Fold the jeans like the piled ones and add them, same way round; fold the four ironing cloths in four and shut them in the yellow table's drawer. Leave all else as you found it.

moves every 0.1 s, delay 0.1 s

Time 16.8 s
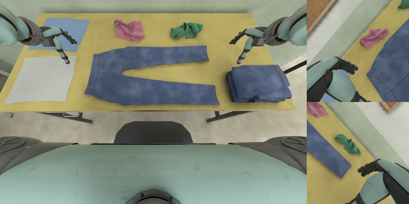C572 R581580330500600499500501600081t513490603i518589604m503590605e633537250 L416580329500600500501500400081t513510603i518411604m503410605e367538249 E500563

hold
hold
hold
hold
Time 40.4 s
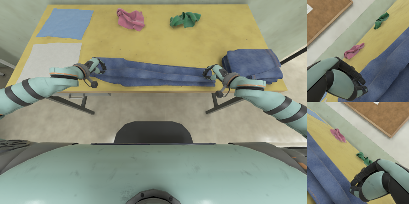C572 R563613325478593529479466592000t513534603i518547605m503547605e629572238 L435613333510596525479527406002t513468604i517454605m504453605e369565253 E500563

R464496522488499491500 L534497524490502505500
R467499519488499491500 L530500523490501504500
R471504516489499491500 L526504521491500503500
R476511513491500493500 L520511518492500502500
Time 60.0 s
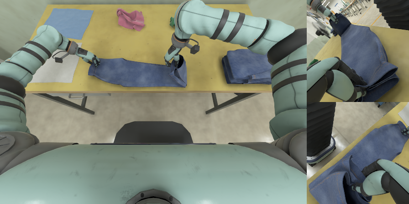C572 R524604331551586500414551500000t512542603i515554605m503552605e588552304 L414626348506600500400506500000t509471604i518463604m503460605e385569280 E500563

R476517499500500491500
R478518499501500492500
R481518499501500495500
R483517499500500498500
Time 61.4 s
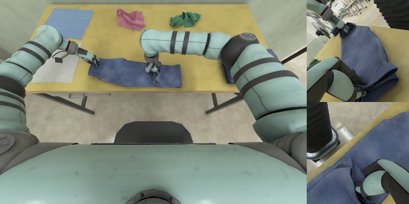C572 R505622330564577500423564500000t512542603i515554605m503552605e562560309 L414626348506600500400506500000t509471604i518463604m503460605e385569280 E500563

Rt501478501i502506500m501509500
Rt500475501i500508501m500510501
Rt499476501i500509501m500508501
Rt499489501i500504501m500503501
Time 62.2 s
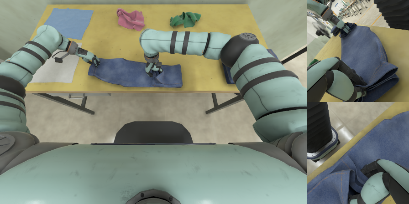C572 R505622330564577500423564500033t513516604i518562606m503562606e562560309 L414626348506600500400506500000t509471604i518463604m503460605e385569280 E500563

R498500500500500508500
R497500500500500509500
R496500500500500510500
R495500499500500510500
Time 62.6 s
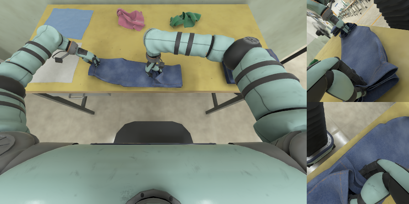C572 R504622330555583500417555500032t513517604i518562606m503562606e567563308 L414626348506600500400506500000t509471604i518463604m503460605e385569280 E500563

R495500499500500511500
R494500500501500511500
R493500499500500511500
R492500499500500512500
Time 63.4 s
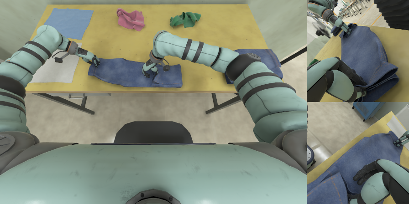C572 R496623331524597500403524500032t513517604i518562606m503562606e574574303 L414626348506600500400506500000t509471604i518463604m503460605e385569280 E500563

R491499499500500507500
R491499499500500506500
R492498500500500504500
R493498500500500503500
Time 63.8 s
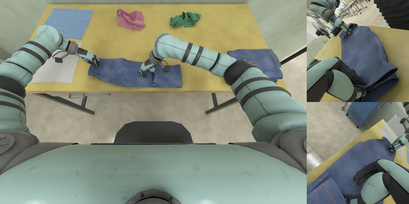C572 R491624330513599500401513500032t513517604i518562606m503562606e574577301 L414626348506600500400506500000t509471604i518463604m503460605e385569280 E500563

hold
R499499499
hold
hold
R501489499500500501500 L502494498
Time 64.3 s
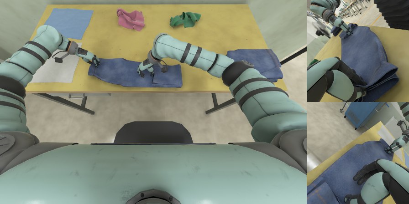C572 R489623330511599500401511500032t513517604i518562606m503562606e573578301 L414626348506600500400506500000t509471604i518463604m503460605e385569280 E500563

R501479499500500502500 L505485498499500500500
R501477499500500503500 L508479499
R503477499500500503500 L511475499
R509478499500500503500 L514474498
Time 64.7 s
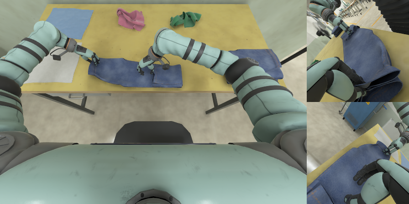C572 R490617330508600500400508500032t513517604i518562606m503562606e576575301 L416621348506600499400506500000t509471604i518463604m503459605e384567279 E500563

R515481498500500504500 L516474498500500501500
R522483499500500504500 L517474499
R527485499500500503500 L518475500500500501500
R529487499500500502500 L520476499500500501500
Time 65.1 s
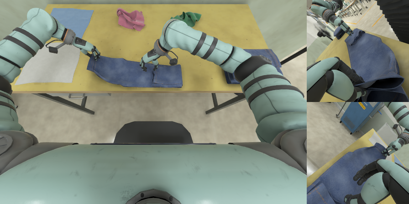C572 R495609330503600500400503500032t513517604i518562606m503562606e583572301 L422610348505600500400505500000t509471604i518463604m503459605e382562280 E500563

R531489499 L521475499500500501500
R532491500500500501500 L522475499500500502500
R533493500 L525474499501500502500
R534494499 L527475498501500502500
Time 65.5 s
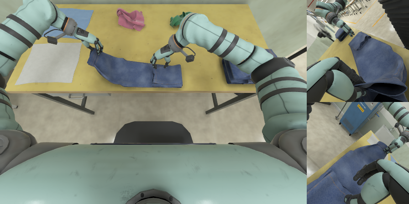C572 R509604330500600501400500500032t513517604i518562606m503562606e594569296 L431600348502600500400502499000t509471604i518463604m503459605e383557282 E500563

R535494499 L527476498501500502500
R536495500 L528477499502500502500
R536495500 L529479499502500502500
R537496500 L530483498501500503500
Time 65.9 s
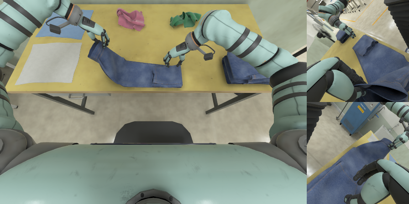C572 R524602331500600501400500500032t513517604i518562606m503562606e605567290 L443590348499600502400499499000t509471604i518463604m503459605e385553287 E500563

R537496500 L531485498501500503500
R538496500e516497483 L532486499502500503500
R538497500500500501500 L532488499502500504500
R538497500 L533489498502500504500
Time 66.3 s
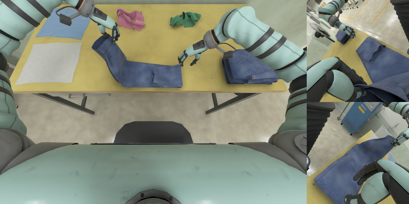C572 R540600331500600501400500500032t513517604i518562606m503562606e614564281 L456584348494600504400494499000t509471604i518463604m503459605e391549293 E500563

R537497500499500501500 L535491498502500504500
R534498500499500502500 L537495499502500505500e527490518
R531499500500500502500 L537499499502499505500
R527499500 L536504499502499505500
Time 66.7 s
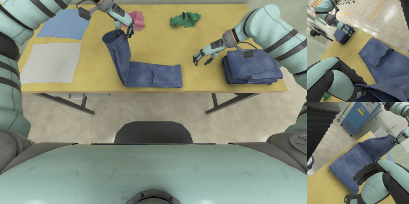C572 R557600332496600500400496500032t513517604i518562606m503562606e621561273 L472581348486599506401486499000t509471604i518463604m503459605e401545300 E500563

R523498500500500501500 L536509498502500505500
R520498500 L534513498503500505500
R518499499500500501500 L532515498503499505500
R515499499 L531515498502499505500
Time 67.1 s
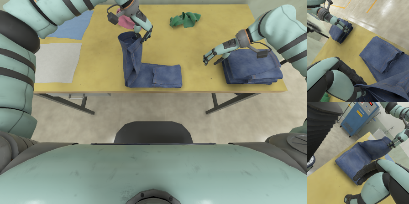C572 R568600332494600500400494500032t513517604i518562606m503562606e623560269 L488585348478597509403478498000t509471604i518464603m503459605e414545307 E500563

R513498499 L530516499502500505500
R511498499500500501500 L529517499503500504500
R509498499 L527518498503499504500
R508498499 L525519498502499504500
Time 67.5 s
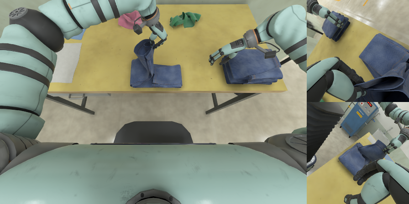C572 R574600332492600500400492500032t513517604i518562606m503562606e625559267 L501593348470595512405470496000t509471604i518464603m503460605e428547310 E500563

R506498499500500500500 L524520499502500504500
R505499499 L522520498502500503500
R505499499 L521520498501500502500m501512493
R504498498 L520519499501500501500
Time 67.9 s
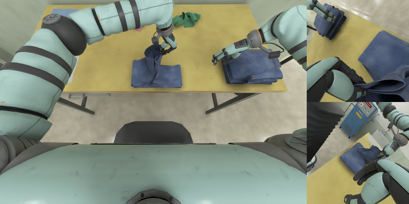C572 R577600332492600500400492500032t513517604i518562606m503562606e625559266 L512603348464592513407464494000t509471604i518464603m503460605e441551311 E500563

R503498498 L518518499
R502498499 L516518498
R501498499 L515518498
L514517498
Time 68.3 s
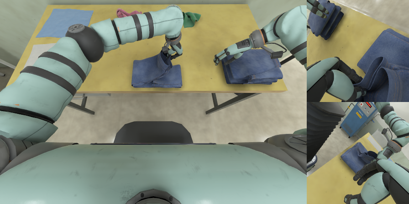C572 R579600332492600500400492500032t513517604i518562606m503562606e625558265 L521612348462592514407463494000t509471604i518464603m504460605e451555309 E500563

R500499499 L513515499
L507508499
hold
hold
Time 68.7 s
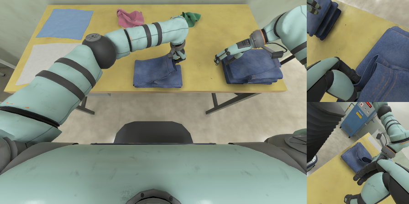C572 R580600332492600500400492500032t513517604i518562606m503562606e625558265 L526619348463592514407463494000t509471604i518464603m504460605e458559306 E500563

hold
hold
hold
R499498498
hold
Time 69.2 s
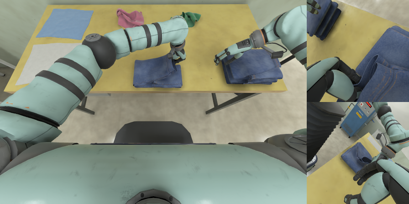C572 R580600332492600500400492500032t513517604i518562606m503562606e625558265 L526619348463592514407463494000t509471604i518464603m504460605e458559306 E500563

hold
Lt508467483i496519488
Lt506476490i498509494m500504496
Lt504496498i500489502m499489500
Lt503511501i500478503m500478502
Lt504514501i500478501m500481500
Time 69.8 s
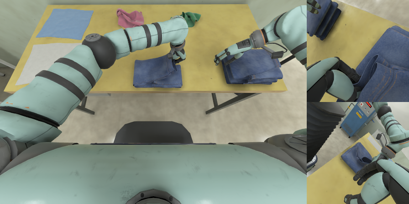C572 R579600332492600500400492500032t513517604i518562606m503562606e625558265 L526619348463592514407463494000t509470604i518461604m503457605e458559306 E500563

Lt503516501i499479499
Lt501507500i499491499
Li500497500
hold
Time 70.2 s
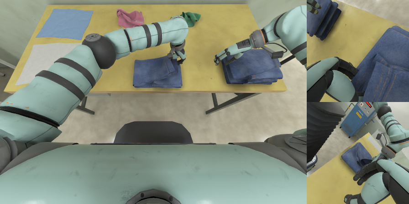C572 R579600332492600500400492500032t513517604i518562606m503562606e625558265 L526619348463592514407463494033t513483604i518437605m503438605e458559306 E500563

hold
L499499498
L501500498500500497500
L504502498500501493500
L506502499500501491500
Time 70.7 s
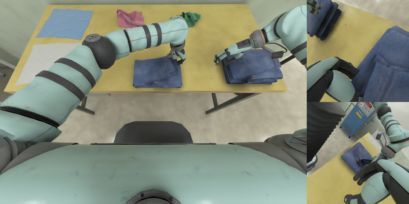C572 R579600332492600500400492500032t513517604i518562606m503562606e625558265 L527619348464592514407465494033t513484604i518438605m503438605e458560306 E500563

L507502499500502490500
L508502498500502490500
L509502498501501490500
L510502499501501490500
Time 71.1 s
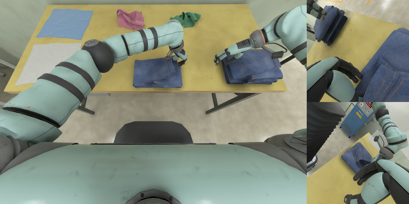C572 R579600332492600500400492500032t513517604i518562606m503562606e625558265 L531621348478596515402478497033t513484604i518438605m503438605e455564306 E500563

L510501499501502491500
L510500498501502492500
L510499498501501492500
L510499499501501493500
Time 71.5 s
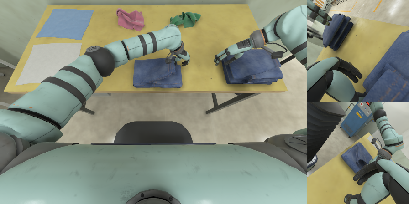C572 R579600332492600500400492500032t513517604i518562606m503562606e625558265 L536622348492598516400492499033t513484604i518438605m503438605e455568305 E500563

L509498499501501493500
L508498499500501494500
L506498499500501495500
L503498498
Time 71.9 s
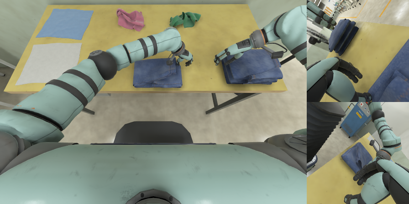C572 R579600332492600500400492500032t513517604i518562606m503562606e625558265 L541622348502599517400502500033t513484604i518438605m503438605e456570303 E500563

L500498498
hold
hold
Rt500494500i500506500m500506500 L498486499500500499500t500506500i500494500m500494500
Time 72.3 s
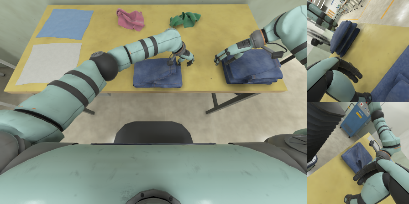C572 R579600332492600500400492500032t513517604i518562606m503562606e625558265 L542622348504598517400504500033t513484604i518438605m503438605e457571303 E500563

Rt500489500i500511500m500511500 L496474499499500499500t500509500i500490500m500491500
R497498499500500501500t500484500i500516500m500516500 L490471498498500500500t500509500
R496498499 L483472497497500500500m500495500
R493499500 L474477495497500499500e472490508
